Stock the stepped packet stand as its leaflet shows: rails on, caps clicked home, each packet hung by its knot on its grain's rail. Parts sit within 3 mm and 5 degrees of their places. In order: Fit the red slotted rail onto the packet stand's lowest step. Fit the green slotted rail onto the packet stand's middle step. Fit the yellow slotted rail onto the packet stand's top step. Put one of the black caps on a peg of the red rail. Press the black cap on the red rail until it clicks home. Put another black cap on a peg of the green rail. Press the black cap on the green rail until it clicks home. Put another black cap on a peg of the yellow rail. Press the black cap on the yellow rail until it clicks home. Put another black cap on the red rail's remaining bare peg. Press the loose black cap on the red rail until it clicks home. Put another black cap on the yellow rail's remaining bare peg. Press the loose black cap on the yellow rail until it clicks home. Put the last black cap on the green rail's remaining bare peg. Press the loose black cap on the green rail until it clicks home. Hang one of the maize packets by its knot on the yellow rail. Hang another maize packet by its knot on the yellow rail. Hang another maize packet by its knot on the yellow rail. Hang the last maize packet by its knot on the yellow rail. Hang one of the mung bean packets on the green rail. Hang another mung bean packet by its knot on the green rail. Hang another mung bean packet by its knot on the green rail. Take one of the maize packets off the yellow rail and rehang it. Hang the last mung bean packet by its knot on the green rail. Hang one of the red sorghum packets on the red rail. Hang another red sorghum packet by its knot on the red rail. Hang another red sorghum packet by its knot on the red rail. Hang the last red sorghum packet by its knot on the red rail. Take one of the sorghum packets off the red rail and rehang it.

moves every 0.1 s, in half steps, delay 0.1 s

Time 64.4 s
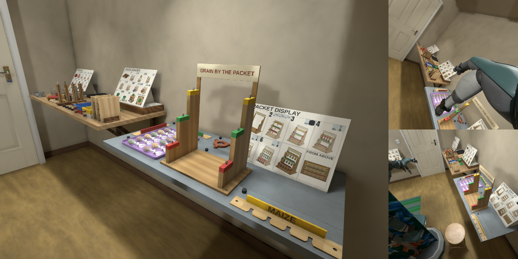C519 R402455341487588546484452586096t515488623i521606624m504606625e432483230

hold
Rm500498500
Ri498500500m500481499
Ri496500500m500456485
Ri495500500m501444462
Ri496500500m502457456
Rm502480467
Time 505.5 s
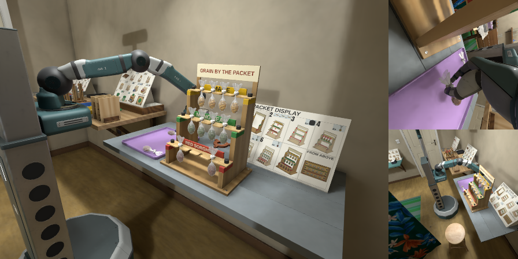C519 R485592505474590536452521415007t515532624i515564625m506544568e438498480

R541456550536466456500
R539456548534466455500
R535458547530466456500m500500497
R532464541524468459500
R525472531519476468500
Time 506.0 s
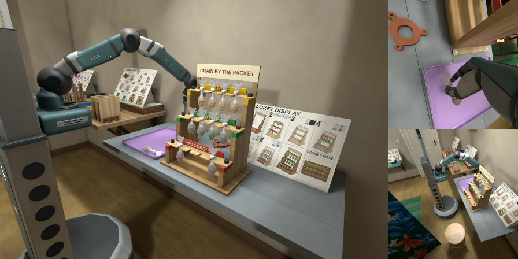C519 R496580520494582557497557418007t515532624i515564625m506544565e429478478

R517480520511484477500m500501499
R510490510506492489500
hold
R501500501501502499500
hold
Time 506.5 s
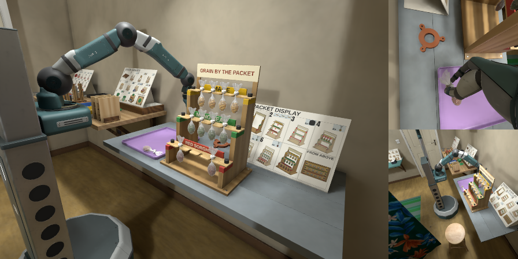C519 R499577523499578563514562423008t515532624i515564625m506545563e425472478

hold
R500500497 B499500501
B493500502
B482500504
B469500506
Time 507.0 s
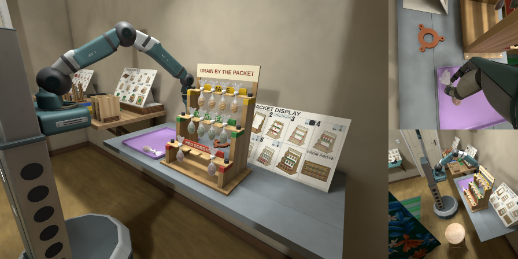C519 R498577522499578563514562423008t515532624i515564625m506545563e424472477

B458500509
B449499511
B442499512
B438499511
B438499511
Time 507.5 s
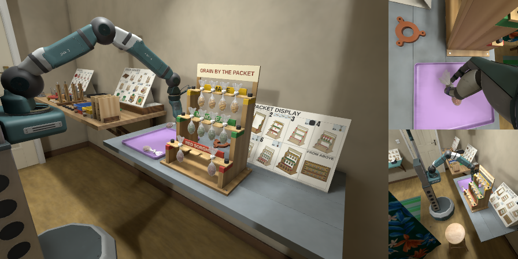C519 R479577506497578563517562424008t515532624i515564625m506545563e409472460

B441499512
B446499510
B454500508
B464500506
B476500506
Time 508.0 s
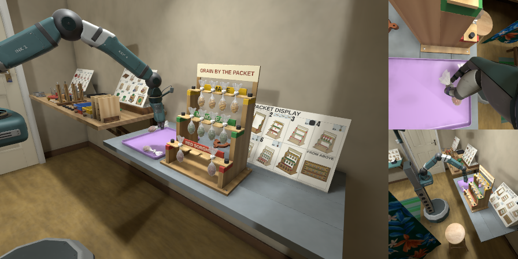C519 R459576487495578563519563424008t515532624i515564625m506545563e390472437

B488500503
B491500495
B483500484
B468501472
B455502461
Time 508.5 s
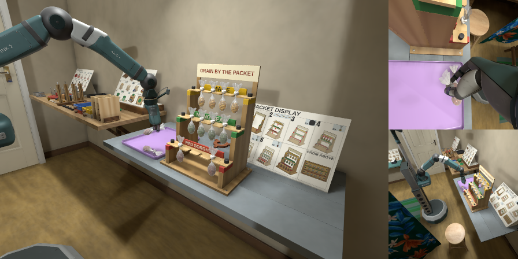C519 R456577476496578563518562424008t515532624i515564625m506545563e385472428

B447502454
R500498497t502508498 B443502452
B444503452
B449502455
B458502465
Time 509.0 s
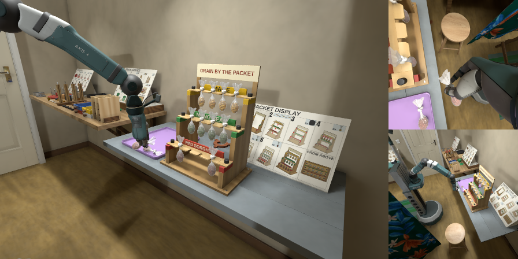C519 R453576426507578563504563422008t516532624i515564625m506545563e375472393

B470501476
R501502504 B485500489
hold
hold
hold
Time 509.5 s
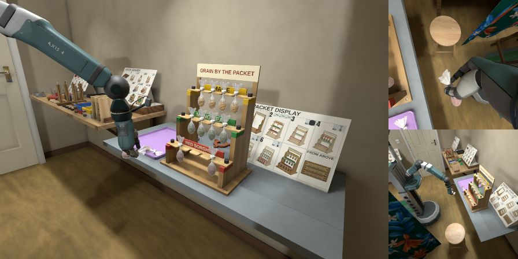C519 R450577410511578562499562422008t516532624i515564625m506545563e368472378

R499498499
hold
hold
hold
R514502500501496493500
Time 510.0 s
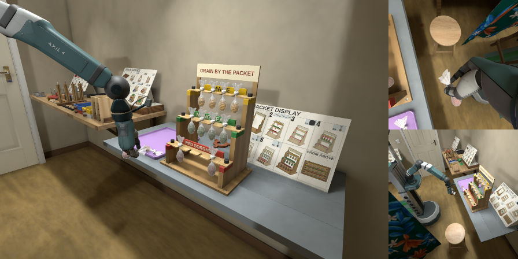C519 R450577410511578562499562422008t516532624i515564625m506545563e368472378

R533504502503490483500
R554506500506486472500
R572508499506482460500
R585508500505478451500
R589506502502476445500
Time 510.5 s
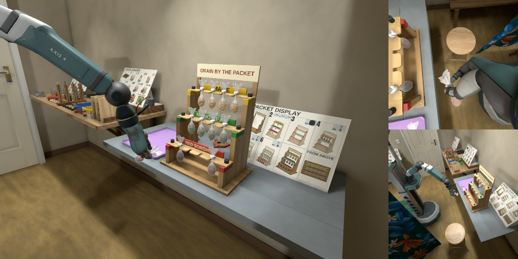C519 R464578410521571567525562426008t516532624i515564625m506545563e370474377

R589504502500476443500
R589504502498478441500
R588504503495480438500
R583504502493482439500
R575506502492486441500
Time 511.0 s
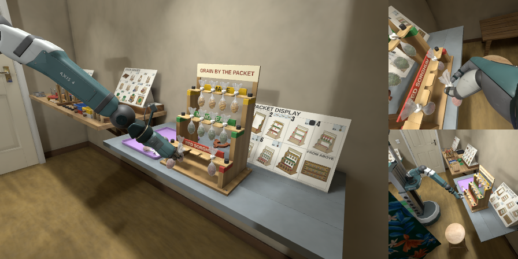C519 R488579412540557571567535435008t516532624i515564625m506545563e377486376

R564510502490488445500
R547510499493492456500
R530506499496496470500
R514502497497498483500
Rt499508498
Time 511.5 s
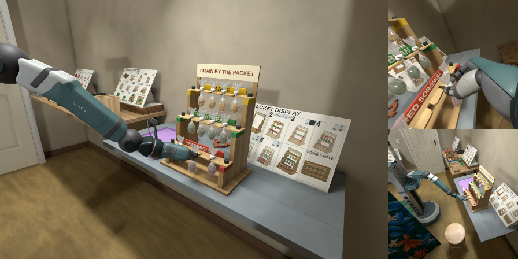C519 R502580413554545572580501440008t516532624i515564625m506545563e383503376

hold
hold
R510502510503500497500
R517504520506500494500
R521504524504498496500
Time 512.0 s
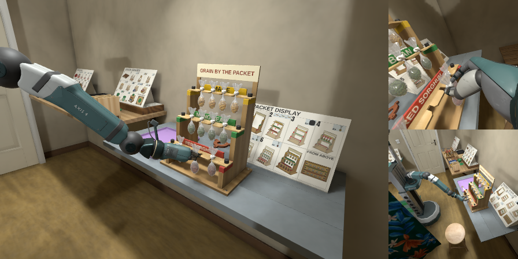C519 R504580414555542572580499440008t515532624i515564625m506545563e383506376

R520502523
R515500521
R513500518500498500500t501506498i501494498
R510504513t500502500i500498500
R507504507t500499500i500501500
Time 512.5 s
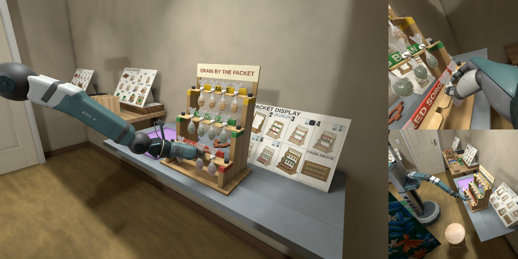C519 R508581420554541574581499441008t515532624i515564625m506545563e384515379

Rt500497500i500503500
R501500499t500495500i500505500
Rt500491500i500507500m500498503
Rt500494500i500504500m500498507
Ri500501500m500499509
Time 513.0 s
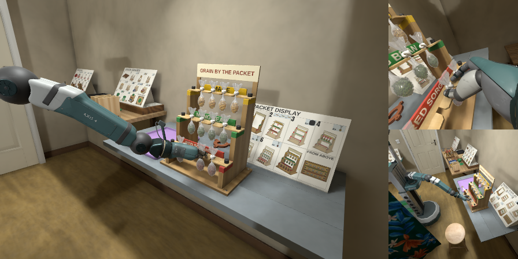C519 R509582420554541574581499441018t515525625i515571625m507544564e384517379

hold
R493496493m500501505
R485490482500502500500
R465482476500502506500
R441480480501502516500
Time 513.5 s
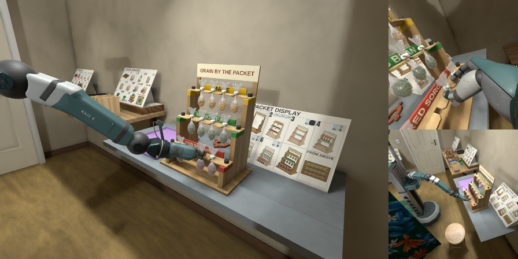C519 R506580417554541573580500440019t515523624i515571625m507544574e384513378

R415482500503500525500
R397492523503498537500
R387498536503498542500
R381502539500498542500
R378504539500498542500
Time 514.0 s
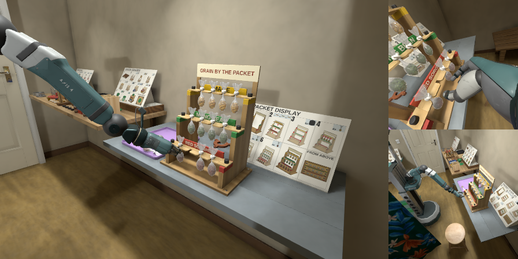C519 R480578420541553574577524441020t515523624i515571625m507544574e376486379

R380504540500498542500
R380506543498498541500
R380506546497500542500
R381506547496500541500
R381506550494500540500
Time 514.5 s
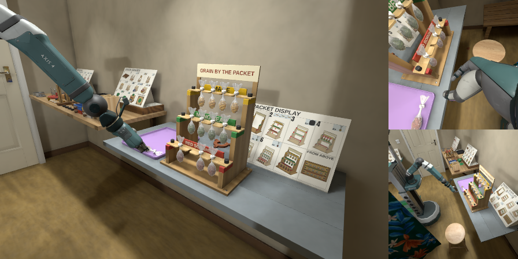C519 R448580431519564574563550440020t515523624i515571625m507544574e364469384

R379506552493502538500
R379506552491502537500
R379506552490502535500
R379506552487504535500
R378504547484504532500
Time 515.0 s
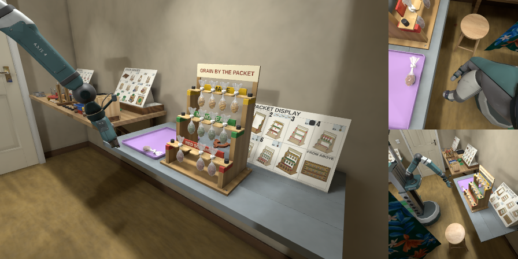C519 R415581443499572569542563435020t515523624i515571625m507544574e353461391

R377504546484504530500
R374504543481506527500
R372504542479506524500
R372504542479504521500
R374506540476504518500
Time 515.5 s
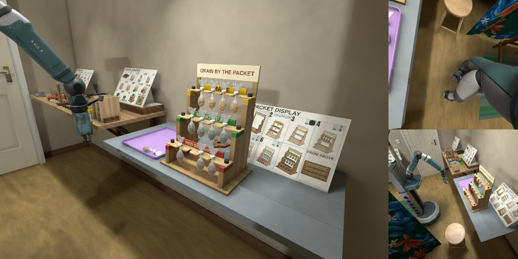C519 R381583454484580558522560423020t515523624i515571625m507544574e341458400

R377506540474504514500
R378504539472502511500
R377504537472502508500
R377504537470502504500
R384504533470500501500
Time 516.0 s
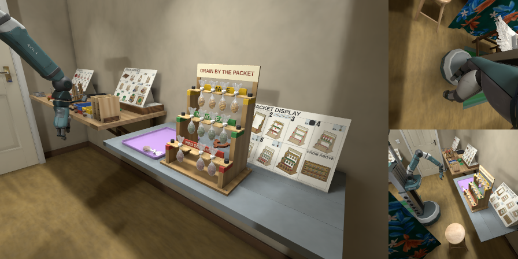C519 R347584465477590538513541410020t515523624i515571625m507544574e328461412

R391502529473500498500
R412502522479500496500
R438500514484498496500
R466500505490498499500
R490500501
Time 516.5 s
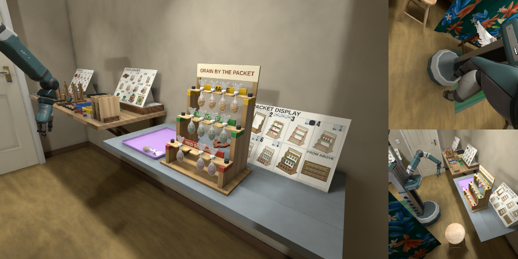C519 R322585470480596519514522403020t515523624i515571625m507544574e314467423

hold
hold
hold
B503500497
B511500489
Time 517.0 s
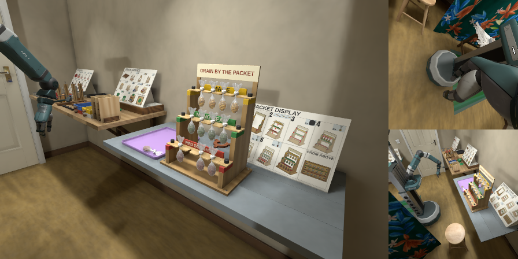C519 R322585470480596518514521403020t515523624i515571625m507544574e313468424

B523500478
B534499468
B543499458
R504500499 B551498451
R504500499 B557497443
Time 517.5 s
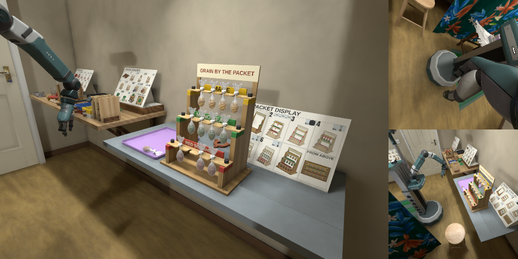C519 R349585476482596520503521402020t515523624i515571625m507544574e331468430

B562497438
B565496436
B565496435
B564496437
B560497441
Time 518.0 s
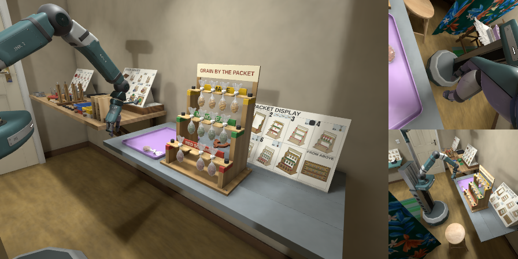C519 R407585479487596524479521405020t515523624i515571625m507544574e377468438

B555497446
B547498453
B538498461
B528499471
B517499484
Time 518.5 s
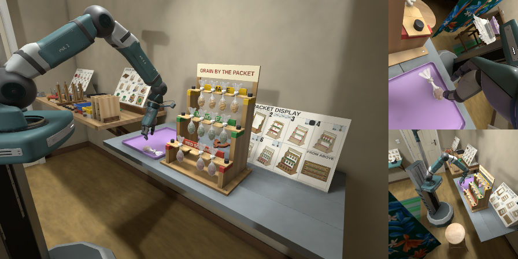C519 R450585471492596526462521410020t515523624i515571625m507544574e416468436

R494498503
hold
hold
hold
hold
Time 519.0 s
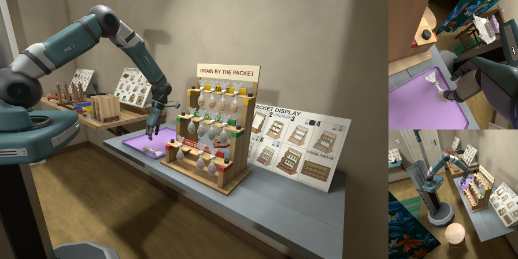C519 R453585470492596526461521411020t515523624i515571625m507544574e421468435

hold
hold
hold
R501506499494506503500
R503514500487512504500
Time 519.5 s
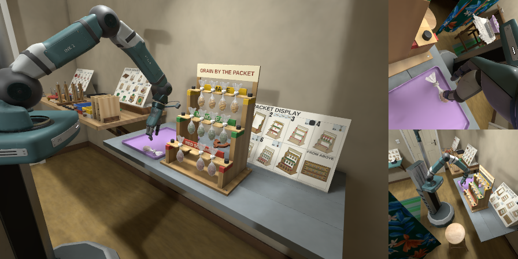C519 R454585470492596526460521411020t515523624i515571625m507544574e421468435

R504522499480518506500
R506524497475520506500
R507520496479518504500
R506514494484514501500
R503508494492508500500
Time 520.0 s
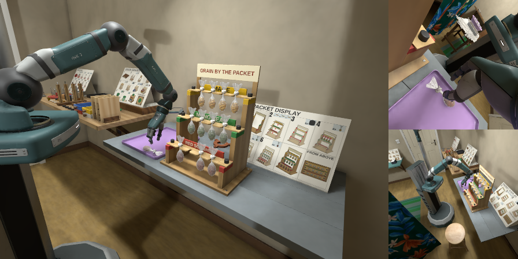C519 R455591469491599509445502416020t515523624i515571625m507544574e426479440

hold
R500500500
hold
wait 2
R499514501t500501500i500499500
R499532501
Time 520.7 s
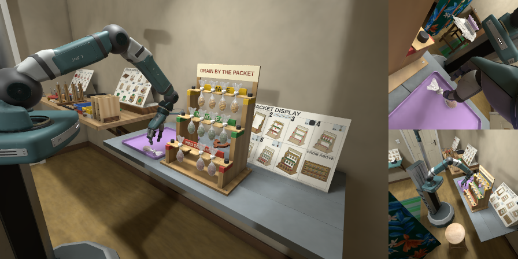C519 R455592468491599506444500417020t515523624i515571625m507544574e427481441

R497546503499502499500
R499552504t500505500i500495500
R497546503
R499534501t500505500i500495500
R499516501t500505500i500495500
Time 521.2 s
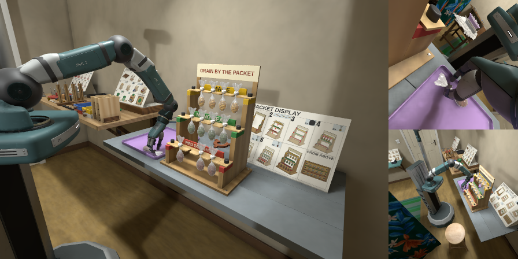C519 R455604469492600505443500418013t515527624i515566625m507544574e429489444

Rt500504500i500495500
Rt500504500i500495500
Rt500503499i500496499
R500500500500500500500t501507498i501493498m500500498
Rt501509497i502491497m500500497
hold
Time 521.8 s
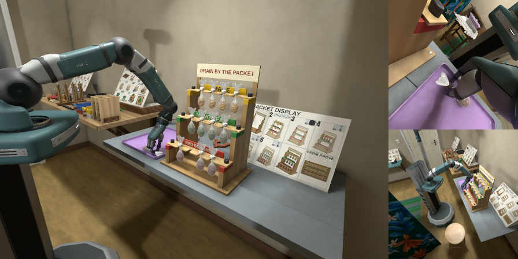C519 R454605469492600505443500418009t515530625i515563626m507544574e429490445

Rt501511497i502490497m500500497
Rm500500497
R499500499m500500497
hold
Rm500500497
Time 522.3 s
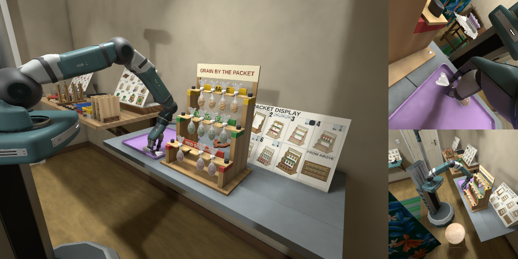C519 R454605469492600505443500418008t515530624i516562625m507544569e429490445

hold
hold
R500482500m500500497
R500464500501500499500
R490448501509498494500
